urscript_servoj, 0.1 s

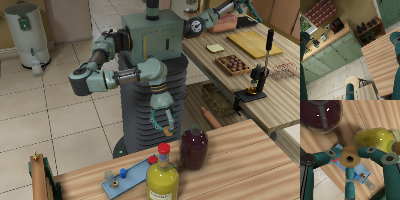R joints 92 37 -80 114 -143 108 -79, 542 -131 234, 43 8 -90, 48 -86 16, 35, tips 0 -26 146, 22 12 146, -22 12 146. L joints 34 109 31 138 -115 84 -57, 346 346 588, 97 0 -23, -1 -100 -4, 142, tips 0 82 147, 71 -41 147, -71 -41 147. Torso joints 384. Base. Camera 1276 -485 1027, -73 28 -63, 35 94 0
servoj([1.5970, 0.6427, -1.4040, 1.9974, -2.4999, 1.8791, -1.3820]) # right
rq_move(193) # right
set_thumb([0.000, -0.026, 0.146]) # right
set_index([0.022, 0.012, 0.146]) # right
set_middle([-0.022, 0.012, 0.146]) # right
servoj([0.5856, 1.8949, 0.5484, 2.4167, -2.0103, 1.4722, -0.9917]) # left
rq_move(0) # left
set_thumb([0.000, 0.082, 0.147]) # left
set_index([0.071, -0.041, 0.147]) # left
set_middle([-0.071, -0.041, 0.147]) # left
set_torso([0.384])
set_base([0.000, 0.000, 0.0000])

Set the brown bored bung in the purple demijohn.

servoj([1.7055, 0.4328, -1.4263, 1.7354, -2.3518, 1.9889, -1.4819]) # right
rq_move(219) # right
set_thumb([0.000, -0.017, 0.142]) # right
set_index([0.010, 0.005, 0.141]) # right
set_middle([-0.010, 0.006, 0.141]) # right
servoj([0.5870, 1.8931, 0.5475, 2.4166, -2.0103, 1.4730, -0.9936]) # left
set_base([0.000, 0.000, 0.0002])
